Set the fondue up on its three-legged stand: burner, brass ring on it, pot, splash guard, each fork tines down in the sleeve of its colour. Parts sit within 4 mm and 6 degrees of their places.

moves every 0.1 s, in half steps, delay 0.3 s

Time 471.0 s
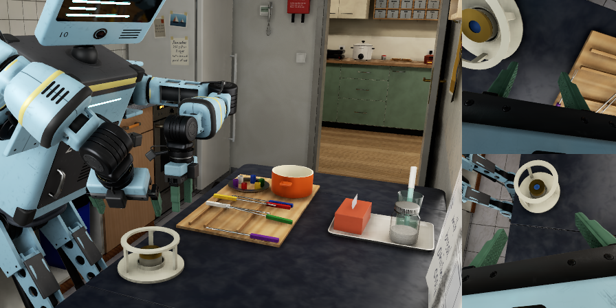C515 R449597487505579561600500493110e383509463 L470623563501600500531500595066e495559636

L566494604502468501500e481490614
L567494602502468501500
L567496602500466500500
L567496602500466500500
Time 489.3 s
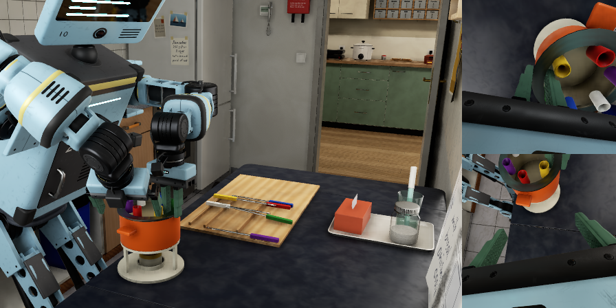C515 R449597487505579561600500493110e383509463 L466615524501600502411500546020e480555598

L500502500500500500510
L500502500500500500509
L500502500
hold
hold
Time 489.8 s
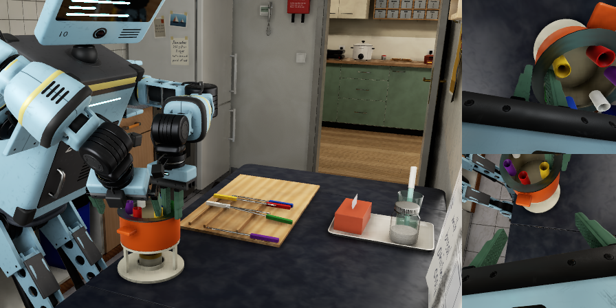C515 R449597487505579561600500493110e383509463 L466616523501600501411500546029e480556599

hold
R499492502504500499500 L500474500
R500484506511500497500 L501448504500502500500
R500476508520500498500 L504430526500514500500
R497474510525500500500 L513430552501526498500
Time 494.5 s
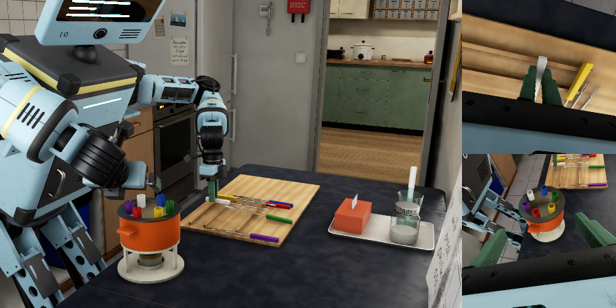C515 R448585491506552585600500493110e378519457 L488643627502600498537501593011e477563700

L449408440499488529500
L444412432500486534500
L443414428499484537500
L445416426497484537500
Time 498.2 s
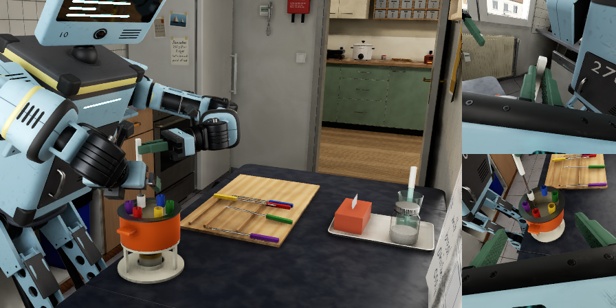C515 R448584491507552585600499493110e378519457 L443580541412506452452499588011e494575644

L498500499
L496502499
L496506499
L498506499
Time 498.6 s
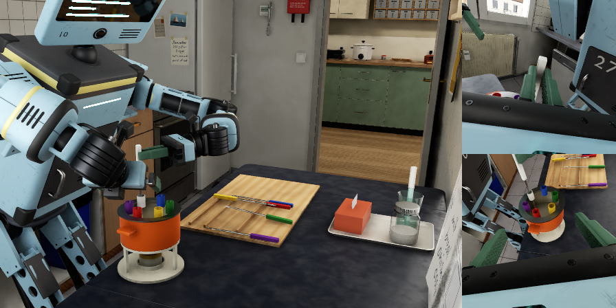C515 R448585491506552585600500493110e378519456 L443582541412507452452499588011e493576644

hold
hold
hold
L500500500500500500512
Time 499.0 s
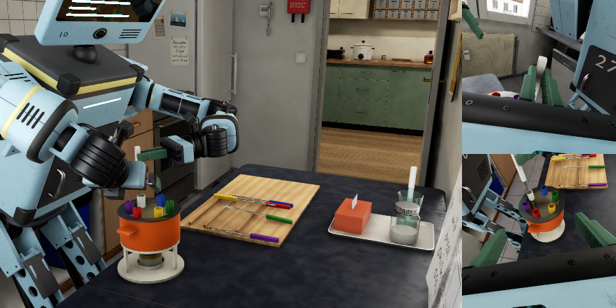C515 R448585491506552585600500493110e378519457 L442583541412506452452499588011e493577644

hold
hold
hold
hold
hold
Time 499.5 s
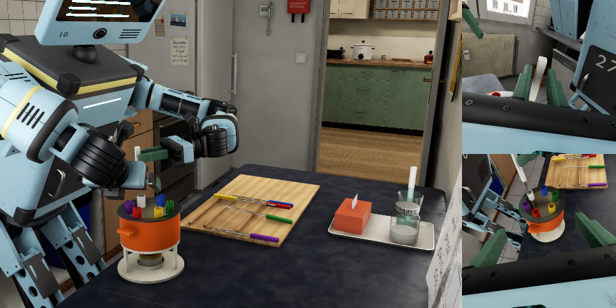C515 R448585491506552585600500493110e378519457 L442583541412506452452499588023e493577644

L522496511
L547494523504494501500
L575500530518476502500
L592512533533460502500
L595526530541452502500e503446585
L589542524543448503500e499442571
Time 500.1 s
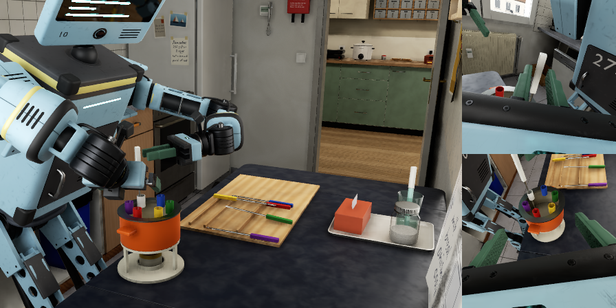C515 R448585491506552585600500493110e378519456 L449582544414508449449496586023e493576647

L579548514543448503500e498440554
L576552513543448503500e498436535
L571554514544448501500e498422520
L569552515544448501500e497406501
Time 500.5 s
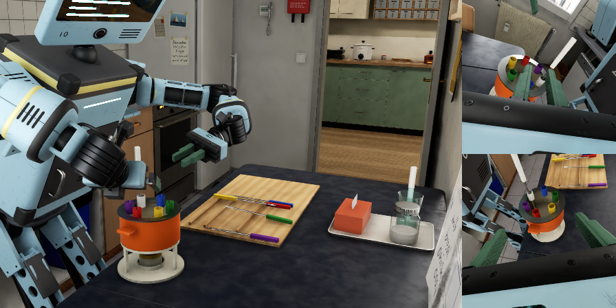C515 R448585492507552585600499493110e378519457 L469589550437526426422472556023e494565665

L566554516545446504500
L566552516545448504500
L567552519545448504500
L565550520543450503500
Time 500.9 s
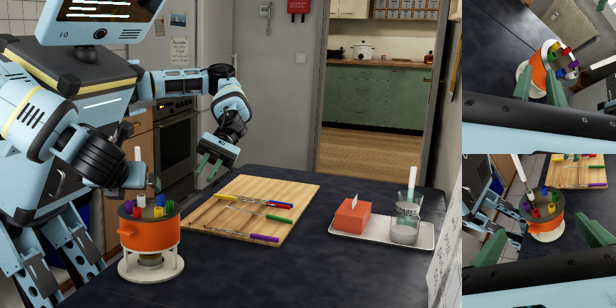C515 R448585492506552585600500493110e378519456 L485601553468551420410459510023e493549670

L551538518534462500500
L533526515523474499500
L524520512516480501500e487474460
L522518509515482500500e496494478
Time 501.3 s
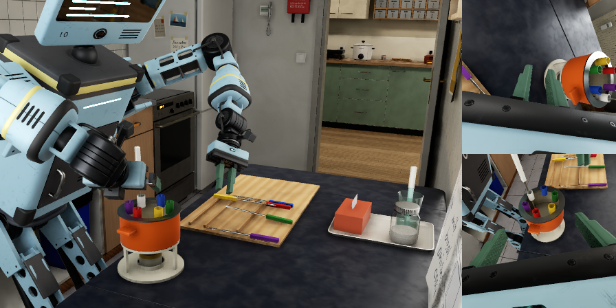C515 R448585491506552585600500493110e378519457 L499612558494574433416461463023e490524656

L522518509516482501500e500502479
L528522511518478502500e500502479
L541534517527468502500e501508465
L555544524533458502500e500512452
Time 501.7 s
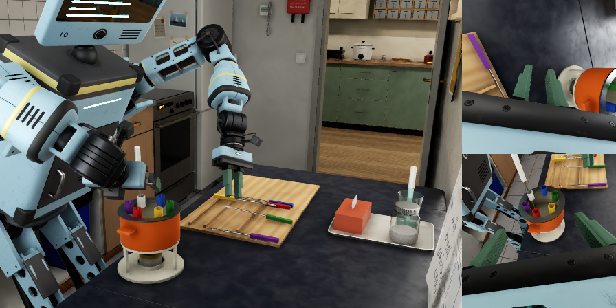C515 R448585492506552585600500493110e378519457 L504616560504582443423466446023e487518646

L569550528539452502500e508532448
L578556533541450502500e517558453
L568552530535458502500e519568466
L551542524525468501500e516562482
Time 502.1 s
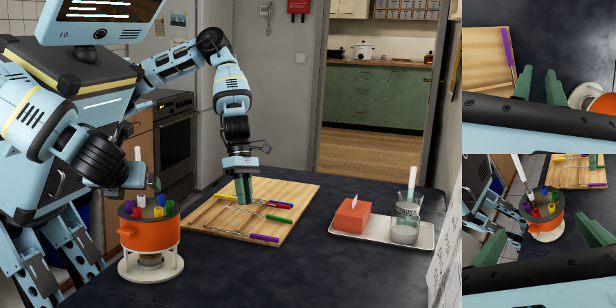C515 R448585491506552585600500493110e378519457 L515624565515592464440480423023e488519639

L531524514515482500500e510542488
hold
L500502500
hold
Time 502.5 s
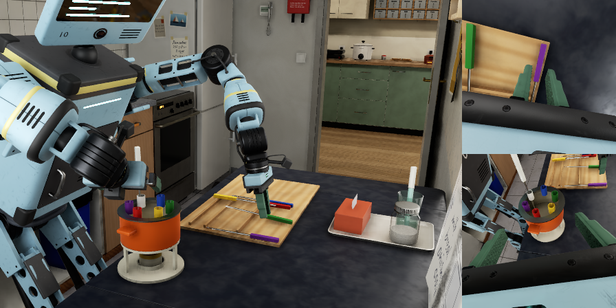C515 R448585491506552585600500493110e378519456 L528634571519598492465499406023e492533632

hold
hold
Re498500499 L509520486e506532495
L514542475501502498500e511564493
L512556481e509570490
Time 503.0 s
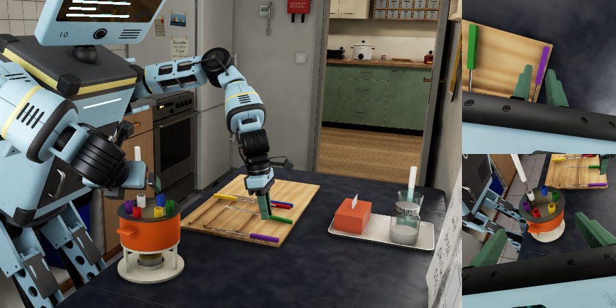C515 R448585491506552585600500493110e378519457 L528635571519598493466500406023e492535631

L507554490e506560495
L503544497e505554504
L500534500e504542508
L500522500
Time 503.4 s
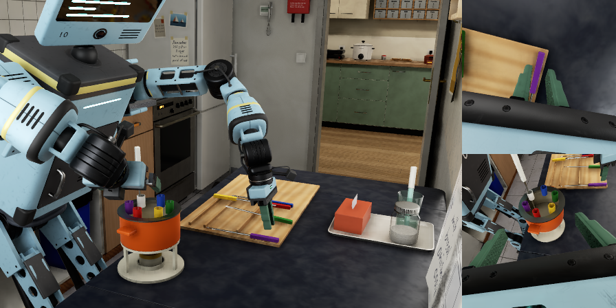C515 R448585491507552585600500493110e378519456 L530643567519598493465500406023e494545630

hold
hold
hold
L500500500500500500483
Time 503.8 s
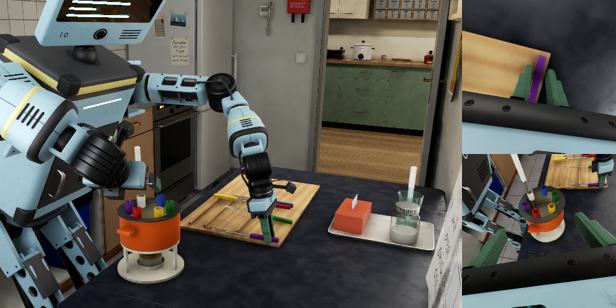C515 R448585491506552585600500493110e378519456 L530651567519598493465500406023e494555630

hold
hold
hold
hold
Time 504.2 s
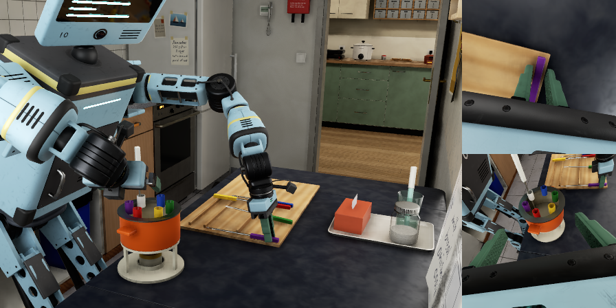C515 R448585491506552585600500493110e378519456 L531650567520598493465500406014e494554630

hold
L496474492496506501500e504498522
L491446481489512503500e506486535
L480424458475524505500e507476538
L464412434466536508500e506480542
L452406418460542508500
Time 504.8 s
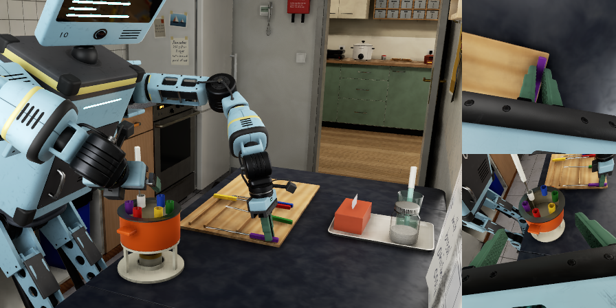C515 R448585491506551585600500493110e378519456 L530648566519598491463499407011e495554632

L443410413457544510500
L437412413457544510500
L432416416455544509500
L426416420455546509500
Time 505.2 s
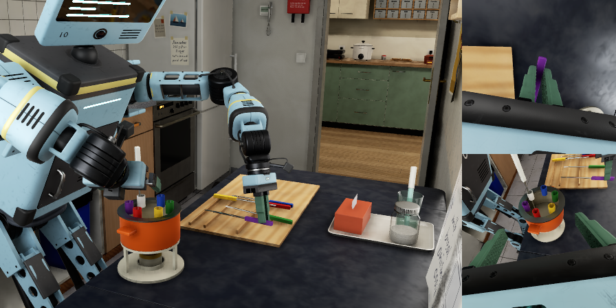C515 R448585491506552585600500493110e378519456 L523630553509593465443477422011e496550640

L422414428453548510500
L419408437450550512500
L418406447451552510500
L416406459451552510500
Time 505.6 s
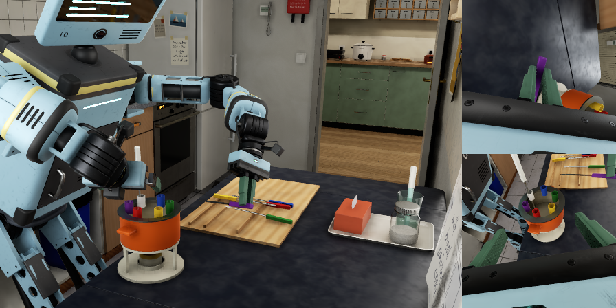C515 R448585491506552585600500493110e378519456 L509611534487577437424451457011e496556642

L415406471450550512500
L417410485450550512500
L418414495451552510500
L417420505451552510500
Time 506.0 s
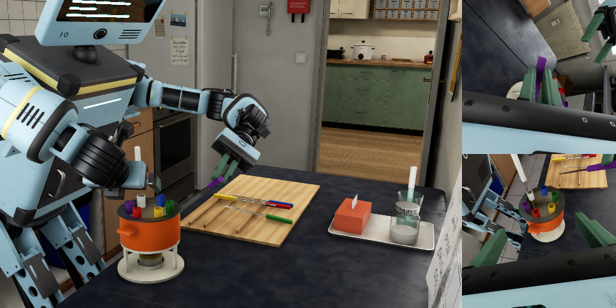C515 R448585491506552585600500493110e378519456 L490590522454548425421439509011e495568637

L421428513451552510500
L422436522451552510500
L424444529451552510500
L426456536450552512500
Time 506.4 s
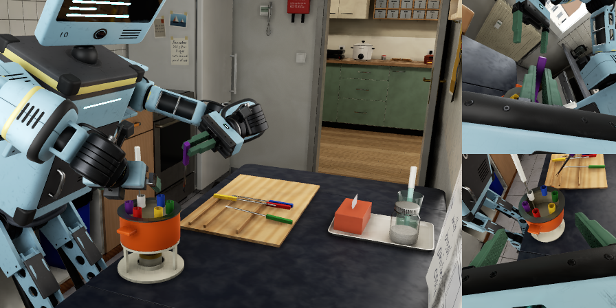C515 R448585491506552585600500493110e378519456 L472570520424516437440447559011e490577627

L425468538452552512500e468508442
L424482535455548509500e467504446
L425492527460540506500e462510448
L437502508477524506500e468512463
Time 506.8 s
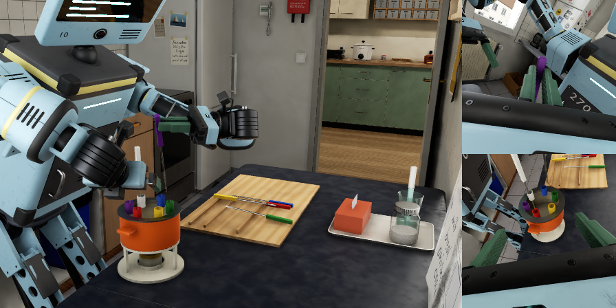C515 R448585491506552585600500493110e378519456 L456557526405491470473473593011e484582613

L456504493e481508479
L478504491e494504492
Le499502497
L500500500
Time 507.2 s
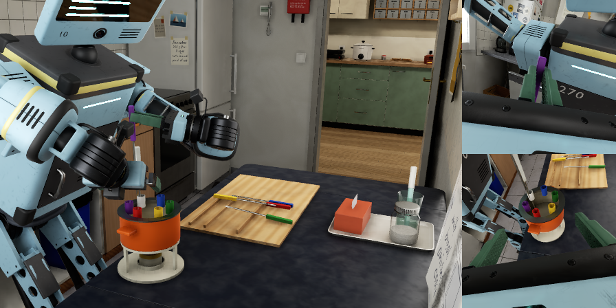C515 R448585491506552585600500493110e378519456 L440555531402481502502500600011e476584603

hold
L502502501500500500500
L502508501
L502516501499500502500
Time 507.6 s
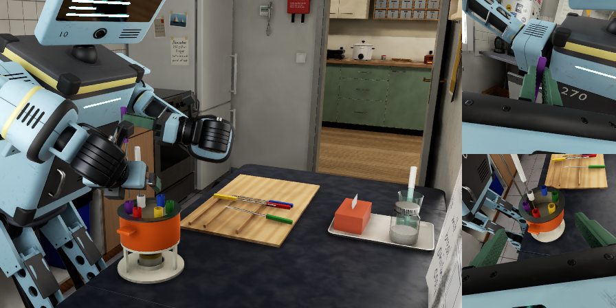C515 R448585491506552585600500493110e378519456 L437555530402481503503500600011e475585602

L502522501
L500524500499500502500
L500526500
L500530500
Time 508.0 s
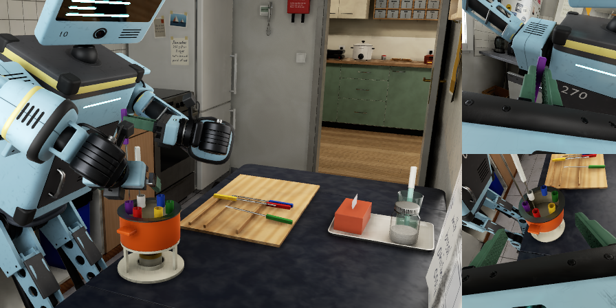C515 R448585491506552585600500493110e378519456 L437557530402480503503500600011e475586602

L500550500
L500572500
L500580500
L500574500
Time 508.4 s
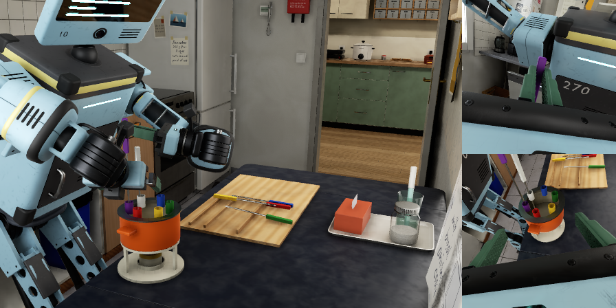C515 R448585491506552585600500493110e378519456 L437563530402479503503500600011e474589603

L500546500
hold
hold
hold
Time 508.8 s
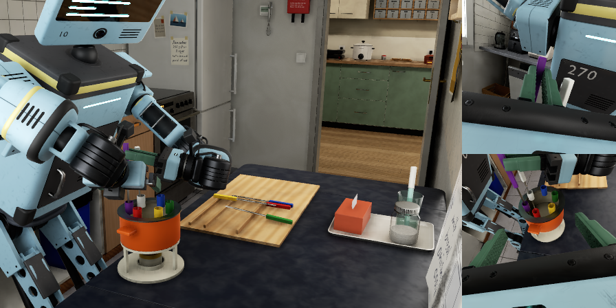C515 R448585491506552585600500493110e378519456 L437579530402479503503500600011e470595603

L497502501
L497504501
L497506501
L500506500
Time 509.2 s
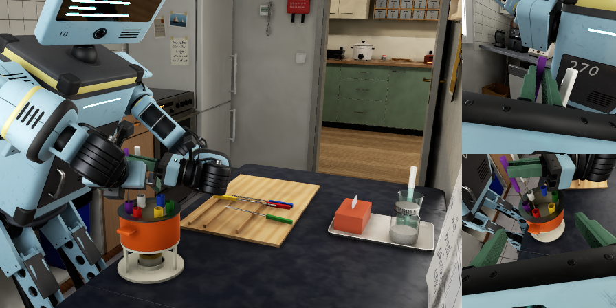C515 R448585491506552585600500493110e378519456 L437581531402480503503500600011e470595603

hold
hold
L500502500500500500512
hold
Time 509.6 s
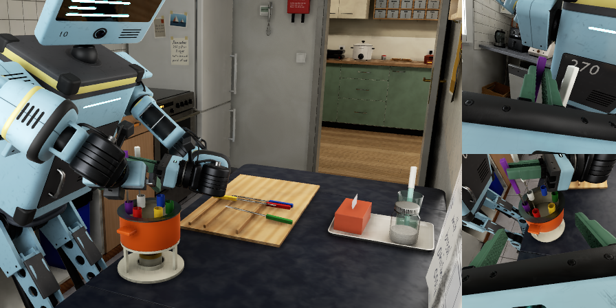C515 R448585491506552585600500493110e378519456 L437582531402479503503500600011e470596604

hold
hold
hold
hold
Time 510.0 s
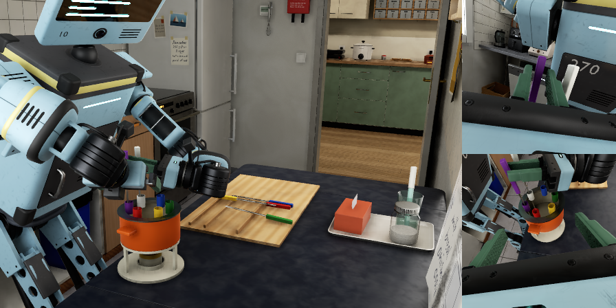C515 R448585491506552585600500493110e378519456 L437582531402479503503500600023e470596603

hold
L523496499
L550494501499500497500
L578498512498502487500
L590504522496504480500e531428487
L572510531496504480500e537430501
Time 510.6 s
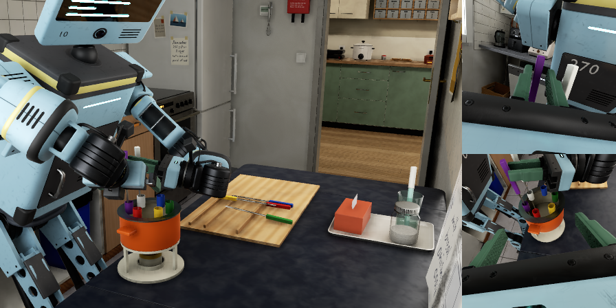C515 R448585491506552585600500493110e378519456 L439582531402479503503500600023e470595603

L548516536495504482500e538446520
L537518537497504484500e536450526
L535518536496504486500e531444522
L543524549496504480500e534436532
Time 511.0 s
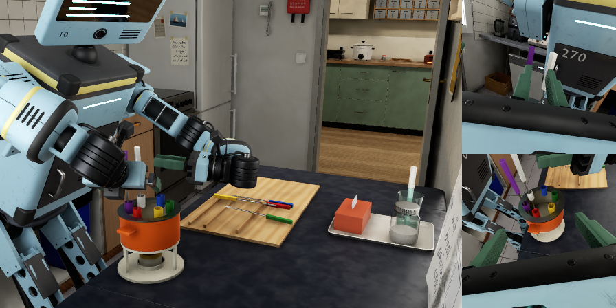C515 R448585491506552585600500493110e378519456 L456583535400491505505502600023e476582601

L557538572494504471500e540440548
L567548586492506464500e538450560
L570550591490508459500e536458566
L570552591490508457500e532464571
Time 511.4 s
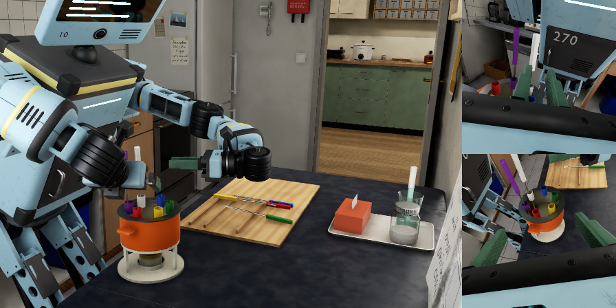C515 R448584491507552585600499493110e378519456 L464587544400505508508505600023e484570607

L571548587491508455500e525464573
L575548588491508455500e521464574
L575550588491508455500e516466576
L575550588490508453500e515470580
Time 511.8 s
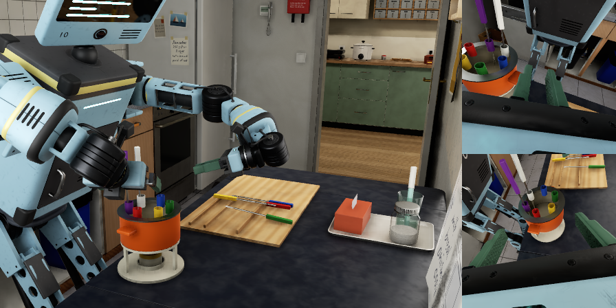C515 R448585491507552585600500493110e378519456 L479598564406534511514508599023e492560622

L576546586489508455500e509470580
L577546589491508455500
L578544587491508455500
L578546587490506457500
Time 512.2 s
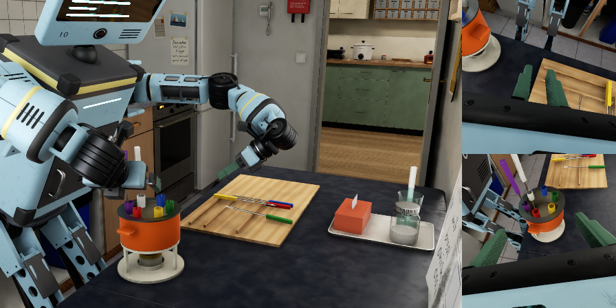C515 R448585491507552585600499493110e378519456 L496609584424564512523509597023e496553639

L578544587490506457500
L578542587492506460500
L578542587492506464500
L576540585494506467500
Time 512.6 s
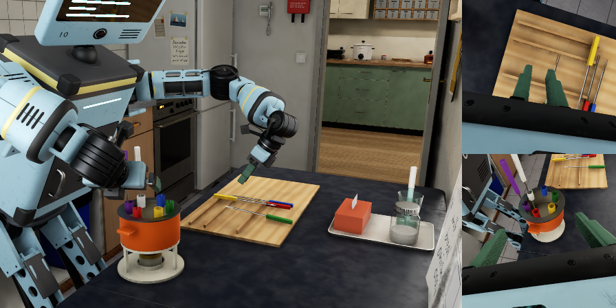C515 R448585491507552585600500493110e378519456 L512620603450586510531507595023e495549657

L574540584493506469500
L565536575496504474500e484506545
L549528559498502480500
L531516535497502489500
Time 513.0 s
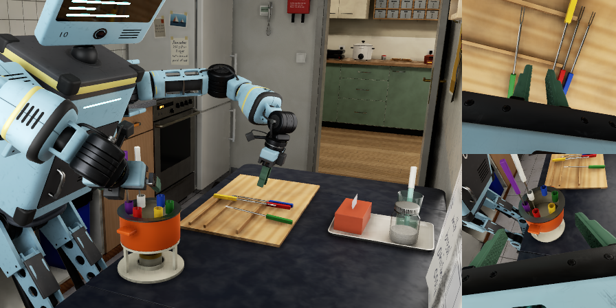C515 R448585491507552585600500493110e378519456 L529629623477597506537503593023e492550673

L512508514
hold
hold
hold
